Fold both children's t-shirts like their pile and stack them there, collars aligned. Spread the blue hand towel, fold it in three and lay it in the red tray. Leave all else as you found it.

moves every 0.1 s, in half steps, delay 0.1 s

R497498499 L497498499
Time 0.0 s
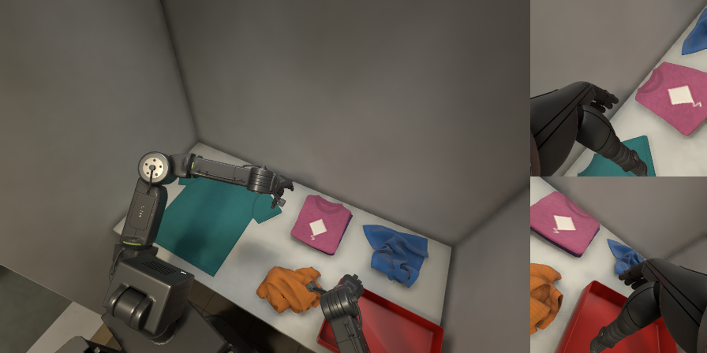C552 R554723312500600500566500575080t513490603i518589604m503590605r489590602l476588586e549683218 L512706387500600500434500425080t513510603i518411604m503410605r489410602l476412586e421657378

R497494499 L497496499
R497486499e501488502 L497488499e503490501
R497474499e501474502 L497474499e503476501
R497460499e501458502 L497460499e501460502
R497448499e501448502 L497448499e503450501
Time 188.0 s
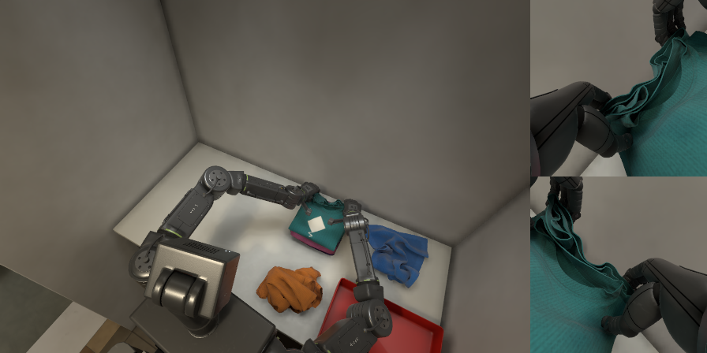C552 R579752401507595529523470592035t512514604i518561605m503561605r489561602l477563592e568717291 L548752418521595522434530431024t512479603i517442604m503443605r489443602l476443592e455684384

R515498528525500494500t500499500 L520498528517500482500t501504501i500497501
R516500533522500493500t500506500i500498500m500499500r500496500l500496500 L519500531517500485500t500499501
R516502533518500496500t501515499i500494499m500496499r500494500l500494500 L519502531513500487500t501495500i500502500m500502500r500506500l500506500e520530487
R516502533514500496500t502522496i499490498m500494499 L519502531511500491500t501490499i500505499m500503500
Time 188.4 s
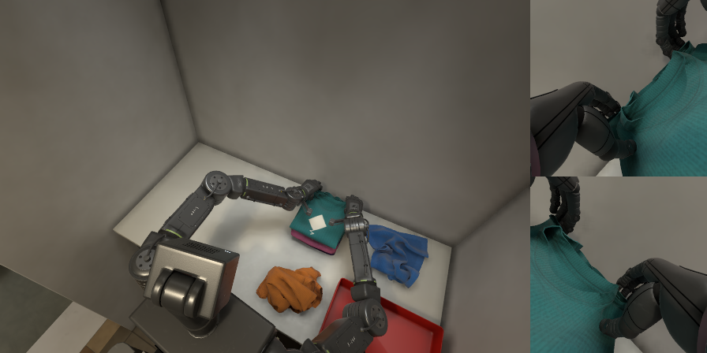C552 R582752406510590542522457587038t512511604i518561605m503562605r489562602l477563592e566719292 L551752423530590531437543435035t512486604i517438606m503438605r489437602l477436592e455690384

R511498526t502521495i499490498m500494499r500496500l500496500 L515498524507500493500t501488498i500506498m500504499
R507490515t501512497r500497500l500497500 L510490513t501491499r500503500
R499466503498502501500t500500501i501500500m500500501r500500499l500501500e508476509 L501468502498500501500t500498500i500501500m500500499r500499500l500499500
R496446493492502503500t499490503i501506501m500503501r500503500l500503500 L494446494494500506500t499506501i500496501m500497501r500496500l500495500
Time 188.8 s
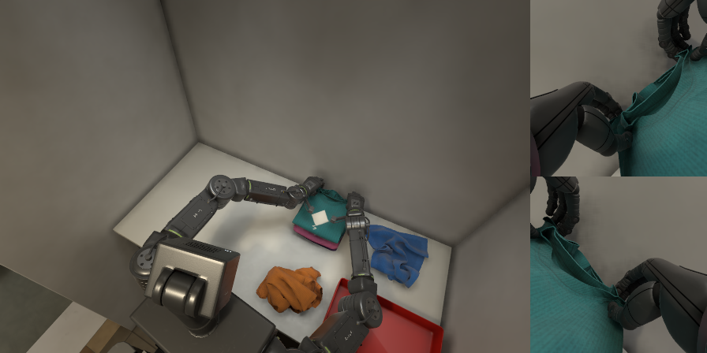C552 R585752411512587548521451585007t514533600i517551603m503555604r489555602l477557592e564718297 L554752428534587535439549437019t513475603i517443604m503442604r489444602l477442592e458693382

R493434488489500502500t499481504i500513502m500509501r500510500l500510500 L491436489491500508500t499512501i500492501m500493501r500491500l500491500
R492440486488500503500m500509501r500509500 L490442487491500508500t499511501r500492500
R493460488m500506500 L494460490i500495500
Ri500503500 L497480495498500504500
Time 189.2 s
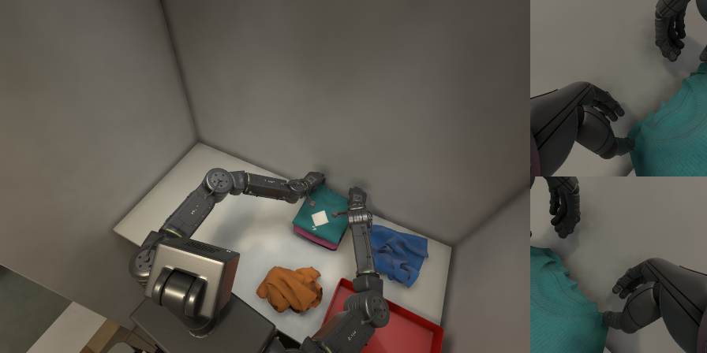C552 R584742410511590543522456587032t513518604i517562605m503563605r489563602l477565592e567713296 L554743427531590532438544435035t512484604i517437605m503436605r489436602l476434592e456685384

hold
hold
hold
hold
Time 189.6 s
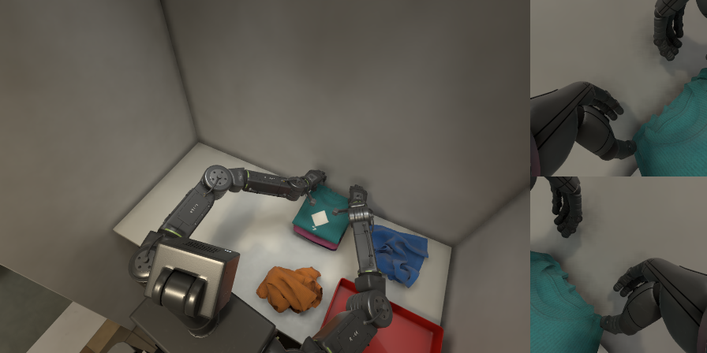C552 R584740409510591541523458588039t513514605i517565605m503565605r489565602l477567592e568711296 L553740426529591531437542435039t512487604i517435605m503435605r489434602l476433592e456682384

R489500486496498500500 L490498485495502503500
R481500474489498502500e504500495 L485500469491502508500e498478501
R470504455482496504500e517498478 L476502451487504513500e494468501
R462506443477496505500 L472506437483504518500
R457510435473496505500 L468510430481504519500
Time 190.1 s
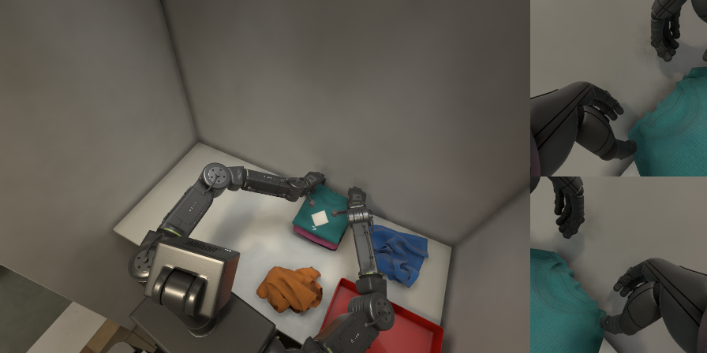C552 R582741407509592538522461589039t513514605i517565605m503565605r489565602l477567592e569712293 L552741423527592527435539434039t512487604i517435605m503435605r489434602l476433592e455679384

R457510435474496507500 L468512430479504520500
R458514437474496507500 L468516433481502519500
R462518439474498507500 L467516436482502521500e501476497
R462522439473498505500 L465520437482502521500e501480497
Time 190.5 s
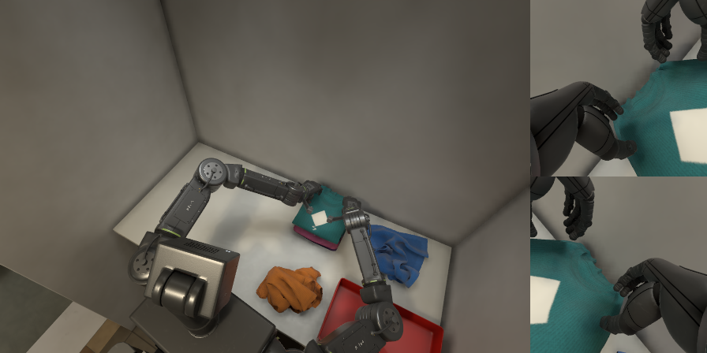C552 R575742396506597524521475594039t513514605i517565605m503565605r489565602l477567592e573712287 L547743412518597517431525432039t512487604i517435605m503435605r489434602l476433592e453674385

R465524440473500505500 L466522439481502519500e505484497
R470526448477500505500 L470526448485500517500
R477526463482500504500 L478526462489500512500
R485530476 L486530478491500508500
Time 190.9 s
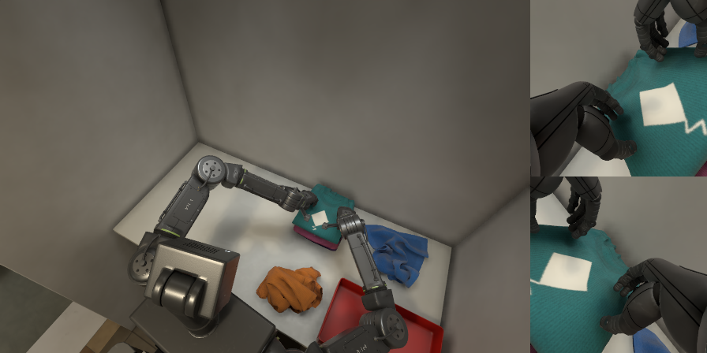C552 R568747384502600508521492597039t513514605i517565605m503565605r489565602l477567592e575712284 L540747400506600505428508431039t512487604i517435605m503435605r489434602l476433592e453671385

R491530489492500503500 L493530488
R496530493 L496528493497500502500
R495524496 L497524495
R496514493 L497516495
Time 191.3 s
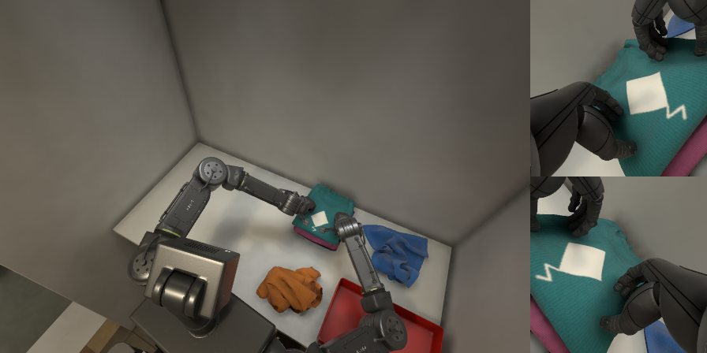C552 R567752381500600502521498598038t513514605i517565605m503565605r489565602l477567592e574714283 L539752397502600501428502431039t512487604i517435605m503435605r489434602l476433592e453673385

R495506492t500499500 L495506492
R494504490 L493502488t501500500
R492502486 L490502485
R489502483t499498500i501498500 L489502483
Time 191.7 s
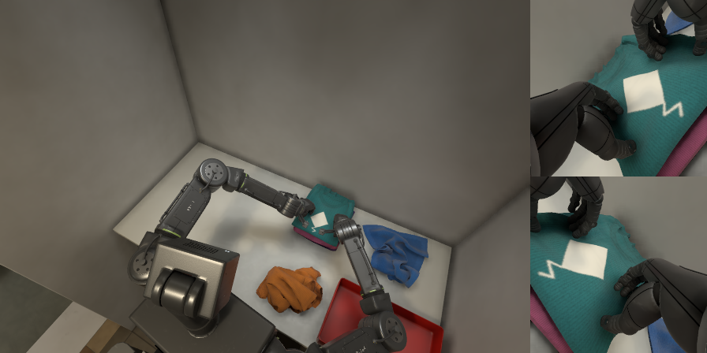C552 R566754380500600502521498598038t513515605i517566605m503565605r489565602l477567592e574714282 L538754396502600501428502431039t512486604i517434605m503435605r489434602l476433592e454675385

R489502479 L487500480t501501501i500501501
R487502475t500497499 L486500478
R486502473i500498500 L485500476
R485502476t500497500 L486502478t501502500e502494499
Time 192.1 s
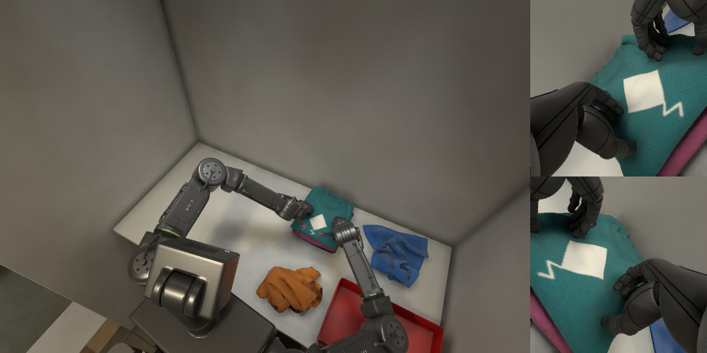C552 R564754377500600502521498598038t512515604i518566605m503565605r489565602l477567592e575715280 L537754393502600501428502431038t512485605i517435606m503435605r489434602l476433592e452674385

R488502481 L487502480t501502500e502494499
R493502488i500498500 Le502496499
Lt501503500i501501499
Ri500498500
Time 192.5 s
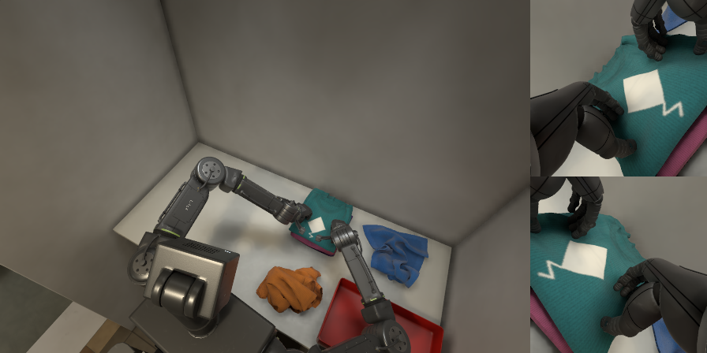C552 R563754375500600502521498598039t512514604i518566605m503565605r489565602l477567592e576715277 L535754390502600501428502431038t513485605i517435606m503435605r489434602l476433592e452673385

R498502497t500498501
Ri500497500 Lr500501500
L498500497m500500501
hold
Li499500500
Rt501498500 Lt500503501r501500500
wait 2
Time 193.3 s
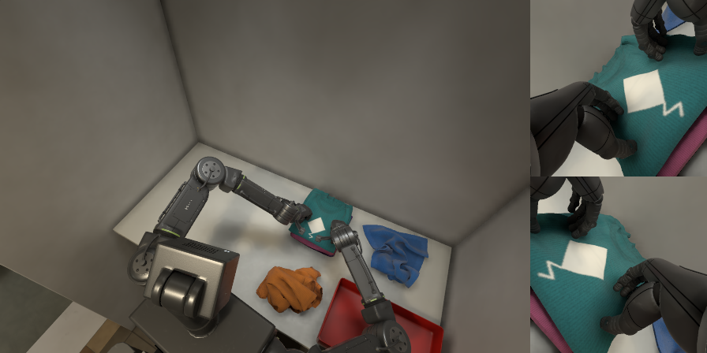C552 R563754374500600502521498598039t513513605i518565605m503565605r489565602l477567592e576715277 L535754389502600501428502431039t513486605i517435605m503435606r490435602l476433592e452673385

Li500499500m499500499
R498498497t500497500i500499500m500501501r500501500l500501500 L497498499t500504500i500498501m499499500r499499500l500499500
R498490497 L497490499m500499500
R498478497498500501500t500495500i500501500m500502500r500503500l500503500 L496476498499500503500t500506500i500497501m500497500r499497500l500497500
R498464497497500499500t501495500i500502500 L496464498i500497500m500496500
R499452494496500500500t500496500i500504500m500504500r500504500l500504500 L493452497498500504500t500505499i500497499r500496500l501496500
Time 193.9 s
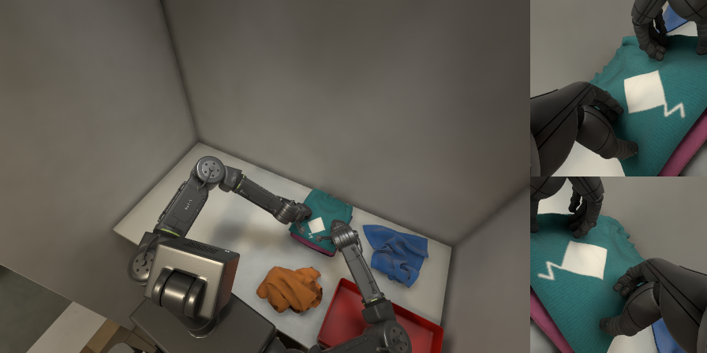C552 R562753374500600502521498598042t513511605i518565606m503566606r489567602l477568592e576715277 L535753389501600501428502431043t513489605i517433606m503434606r489433602l476432592e451672385

R499446491496498500500t500499500i500504500m500503500e511470507 L491446496497500502500t500501499
R499444487494498501500t500498500i500505500m500504500r500504500l500503500 L486444492495502503500t500501500i500497500m500497500r500496500l500497500
R499442479494496501500t500499500l500502500e518460498 L479444489496504505500
R500442469491492501500t500497500i500504500m500504500r500504500l501502500e522450491 L473442484494508506500t500503500i500496500m500495500r500496500l500497499
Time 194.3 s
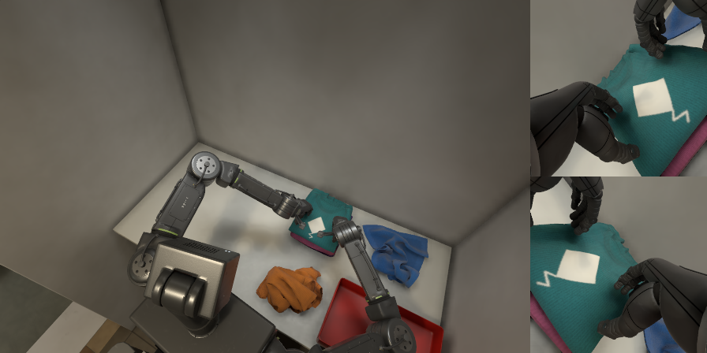C552 R563744373500600499521501598050t513508605i518570606m503570605r489571602l477573592e578711278 L533744389500600499428499431050t513493604i518430605m503430605r489429602l477427592e449667385

R501440460491490501500i500503500e529434482 L466440479494510509500
R501438450489488502500t500495500i500505500m500505500r500504500l500504499e531424474 L458440474492512510500t500505500i500495500m501495500r500496500l500496498
R503438441488486503500e529418468 L450438470492514510500i500497500l500497499
R503442441485486502500t500496500i500504500m500504500r500504500l500504498e524426466 L450444470492514510500t500504500i500497500m500497500r500496500l500496499
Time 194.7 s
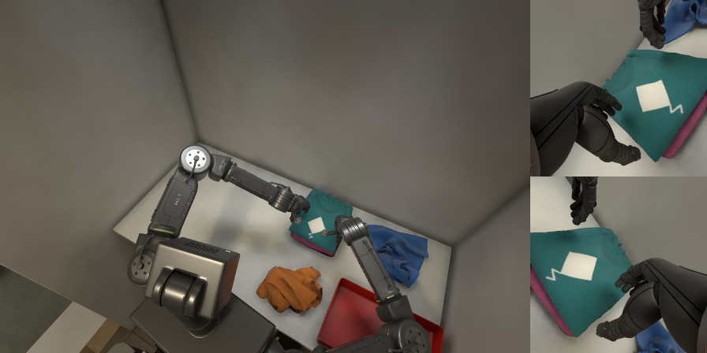C552 R563736368500600495517505598056t513505605i518574606m503574605r489574602l477575592e583700275 L529736386496600497425495434057t513495604i518426605m503426605r489426602l477425591e443659385

R502452447488488503500i500502500m500502500e517436471 L457452473492512510500i500498500
R500466462491490501500l500502499e511454479 L468466480494508509500t500501500
L483482487496506505500
hold
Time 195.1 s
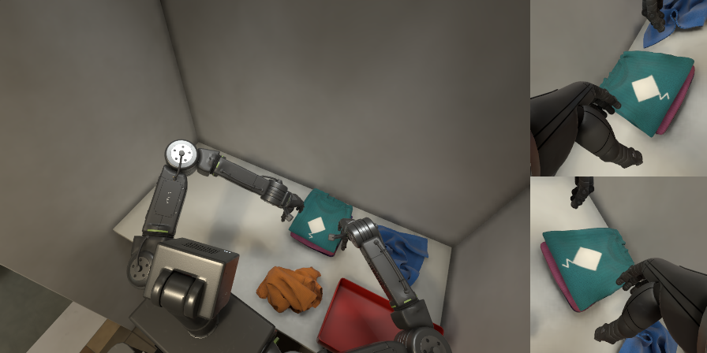C552 R563726357499599487508513599065t513501605i518578606m503578605r489579602l478577591e586689269 L521726381490599492420487441065t512500605i518422605m503422605r489421602l477420590e436654385

R499498498
R499498498
hold
hold
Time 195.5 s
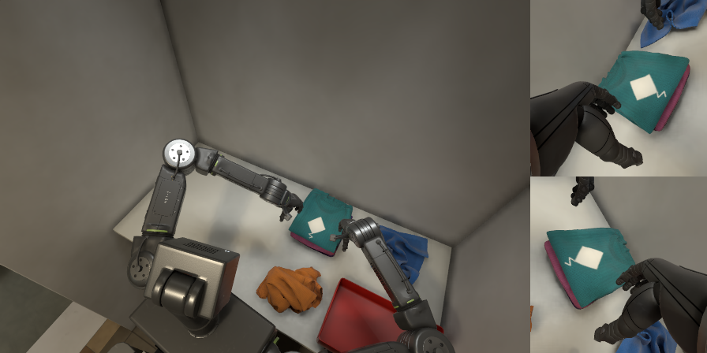C552 R564725356499599486507514599065t513500605i518578606m503578605r489579602l478577591e586688268 L520725381489599492420486442065t512500605i518422605m503422605r489421602l477420590e435653385

hold
R497494499 L497494499
R497482499e499484503 L497482499e503480498
R497464499e499466503 L497464499e502462499
R499446498e499450503 L497446499e502448499
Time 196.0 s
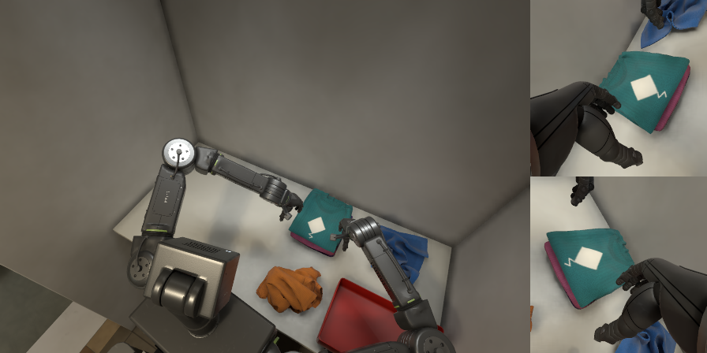C552 R564724356499599486507514599065t513500605i518578606m503578605r489579602l478577591e586687268 L520724381489599492420486442065t512500605i518422605m503422605r489421602l477420590e435653385

R498436497e499444503 L499434498e500444500
R499436498e499442503 L499436498e500444500
R497440499e500444504 L499440498e502446499
R497450499e499450503 L497452499e503452501
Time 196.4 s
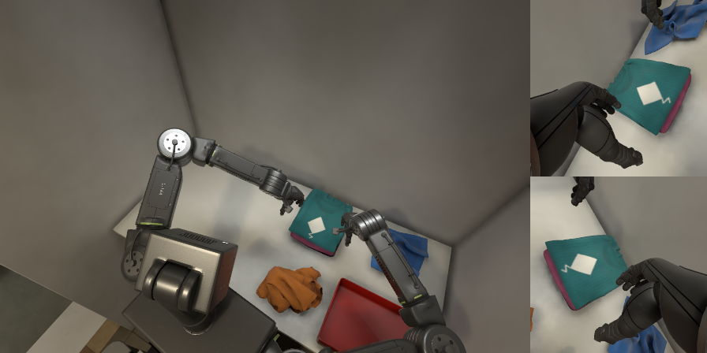C552 R564713356499599486507514599065t513500605i518578606m503578605r489579602l478577591e586678268 L520713380489599492420486442065t512500605i518422605m503422605r489421602l477420590e435643384

R497464499e499458503 L497466499e506460501
hold
hold
hold
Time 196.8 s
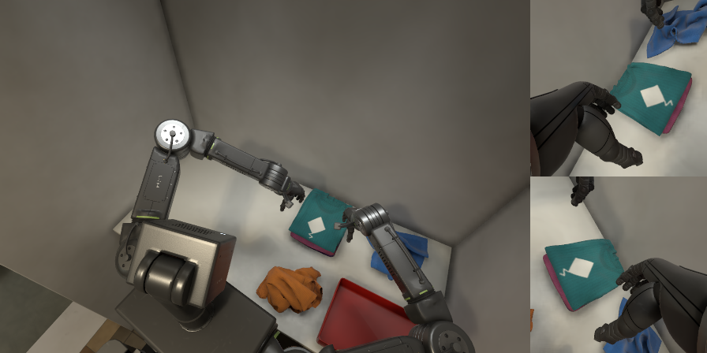C552 R563708356499599486507514599065t513500605i518578606m503578605r489579602l478577591e586670268 L520708381488599492420486442065t512500605i518422605m503422605r489421602l477420590e435635384

hold
hold
hold
B495500500
B484498500
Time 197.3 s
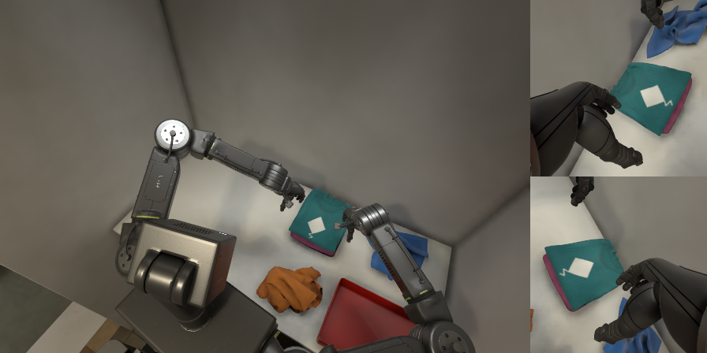C552 R564708356499599486507514599065t513500605i518578606m503578605r489579602l478577591e586670268 L520708381489599492420486442065t512500605i518422605m503422605r489421602l477420590e435635384

B471497500
B465496500
B471497500
hold
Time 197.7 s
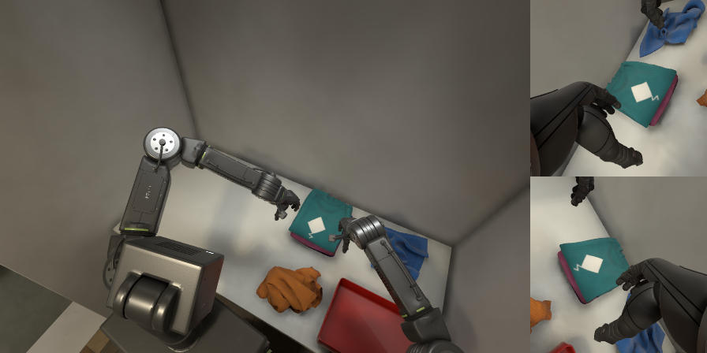C552 R557707345499599487507513599065t513500605i518578606m503578605r489579602l478577591e582670259 L514707369489599492420486442065t512500605i518422605m503422605r489421602l477420590e430635375

B498500500
B501500500
B499500500
B497500500
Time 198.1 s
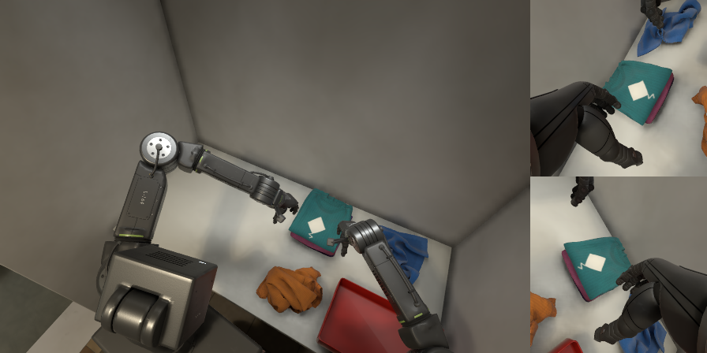C552 R558709346499599486507514599065t513500605i518578606m503578605r489579602l478577591e580670256 L514709370488599491420485442065t512500605i518422605m503422605r489421602l477420590e429636372

B495500499
R494494490 B494499499
B494499500
B493499501
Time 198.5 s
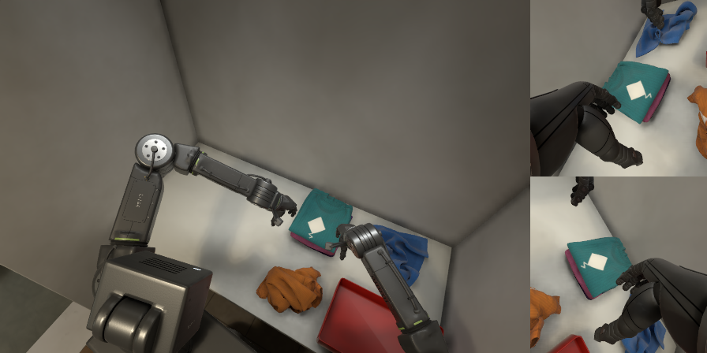C552 R556707342499599487507513599065t513500605i518578606m503578605r489579602l478577591e579670254 L512707366489599492419486442065t512500605i518422605m503422605r489421602l477420590e428635371

B493499500
B492499500
B491499500
B490499500
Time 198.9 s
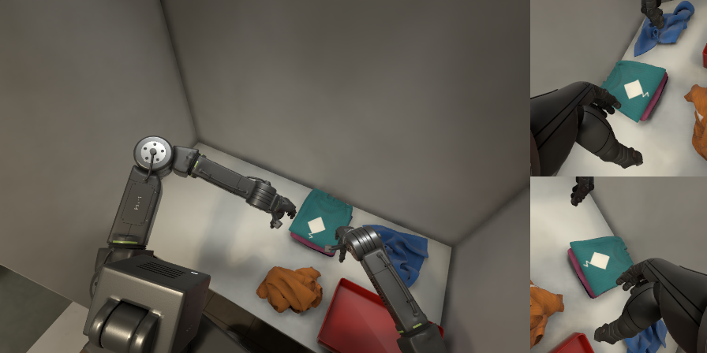C552 R555708340499599486507514599065t513500605i518578606m503578605r489579602l478577591e577670252 L511708364489599492420486442065t512500605i518422605m503422605r489421602l477420590e426635368

B490499500
B490499500
B490499500
B490499500
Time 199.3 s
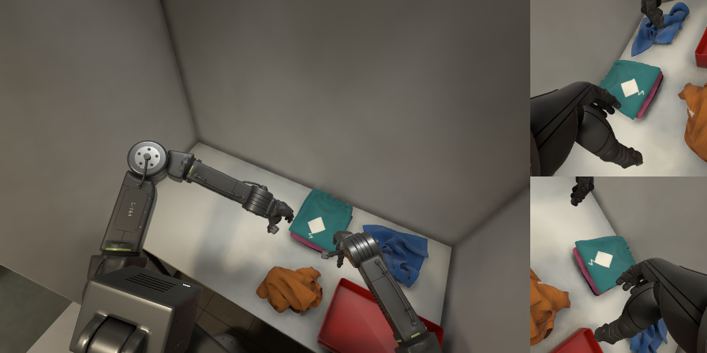C552 R553708336499599486507514599065t513500605i518578606m503578605r489579602l478577591e575670248 L509708360489599492420486442065t512500605i518422605m503422605r489421602l477420590e424635364

B489499500
B489499500
B489499500
B489499500
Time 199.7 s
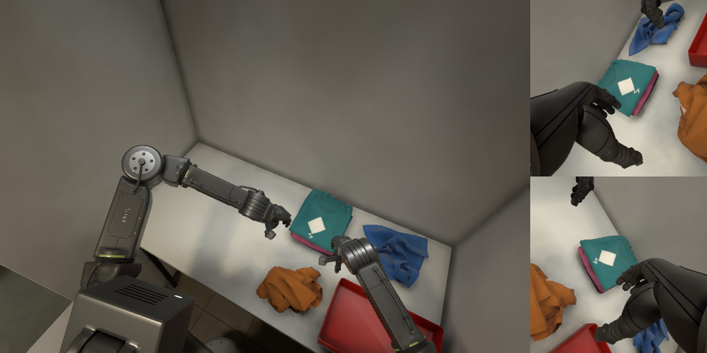C552 R550708332499599486507514599065t513500605i518578606m503578605r489579602l478577591e573670244 L506708356489599492420486442065t512500605i518422605m503422605r489421602l477420590e422635360

B489499500
B490499500
B490499500
B490499499
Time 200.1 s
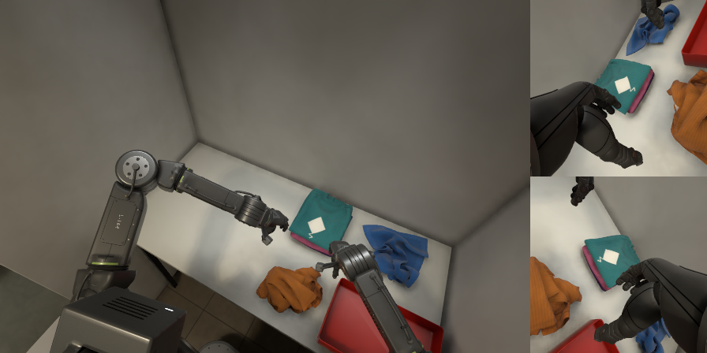C552 R548708328499599486507514599065t513500605i518578606m503578605r489579602l478577591e571670240 L504708352489599492420486442065t512500605i518422605m503422605r489421602l477420590e420635356

B491499499
B492499500
B492499500
B492499500
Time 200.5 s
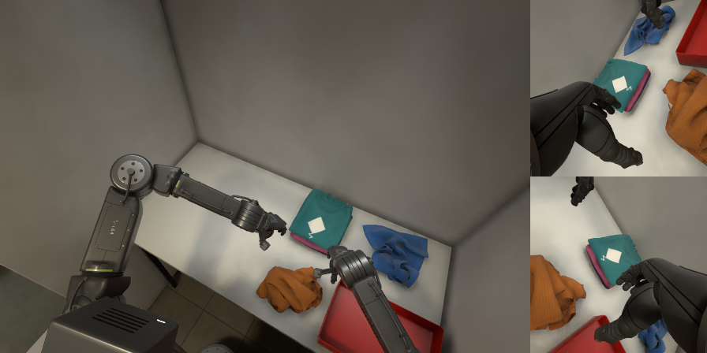C552 R546708324499599486507514599065t513500605i518578606m503578605r489579602l478577591e569670236 L502708349489599492419486442065t512500605i518422605m503422605r489421602l477420590e418635353

B493500500
B495500500
B496499500
B496499500
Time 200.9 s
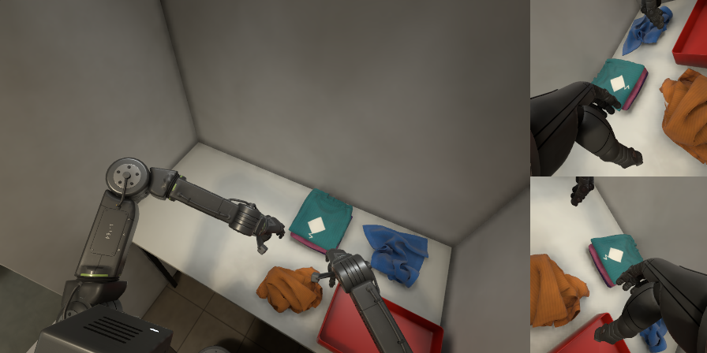C552 R545708322499599486507514599065t513500605i518578606m503578605r489579602l478577591e568670234 L501708346489599492419486442065t512500605i518422605m503422605r489421602l477420590e417635350

B497500500
B498500500
hold
hold
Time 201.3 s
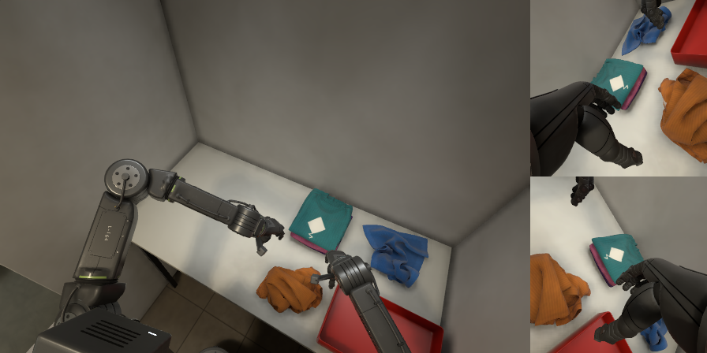C552 R544708321499599486507514599065t513500605i518578606m503578605r489579602l478577591e567670233 L501708345489599492419486442065t512500605i518422605m503422605r489421602l477420590e416635349

hold
hold
hold
hold
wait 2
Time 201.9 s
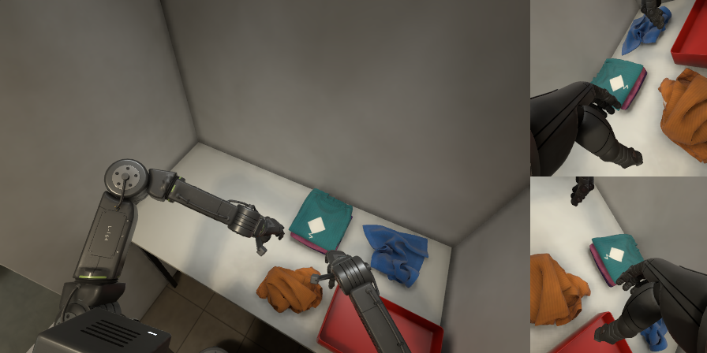C552 R544708321499599486507514599065t513500605i518578606m503578605r489579602l478577591e567670233 L501708345489599492419486442065t512500605i518422605m503422605r489421602l477420590e416635349

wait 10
R493506497503494501500 L494498501
R489512493506486499500t500501500i500499500m500499500r500499500l499502499 L487498506502502499500r500501500l500501500
R483524487510476501500t500504500 L480496513502506496500t500495500i500502500m500501499
R479534485514470500500t500501500 L471494518504508495500t500498500i500501500m500501500l500501500
R476542484515466502500t500503500i500499500m500499500r500499500l499502499 L464492522503510493500t500496500i500502500m500502500r500501500
